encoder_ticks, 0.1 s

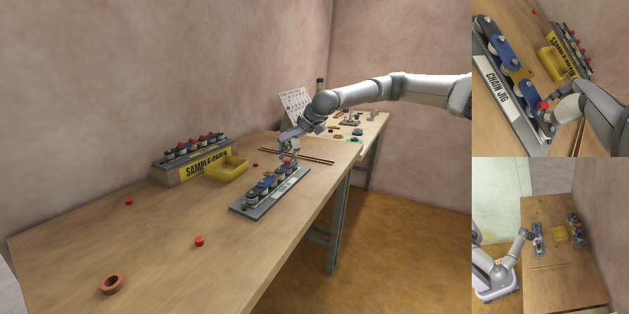R joints 94 65 83 119 -122 -66 62, 503 -170 67, -1 0 -100, 100 1 -1, 7, tips 13 25 104, 13 51 105, 6 37 53, -9 36 47. Torso joints 702. Base. Camera 376 466 340, 41 -83 -38, -91 -42 -6
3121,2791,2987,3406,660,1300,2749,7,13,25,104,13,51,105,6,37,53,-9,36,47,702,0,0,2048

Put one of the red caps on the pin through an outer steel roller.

3116,2791,2983,3406,653,1304,2754,0,14,35,101,15,41,102,6,38,53,-9,35,47,702,0,0,2048
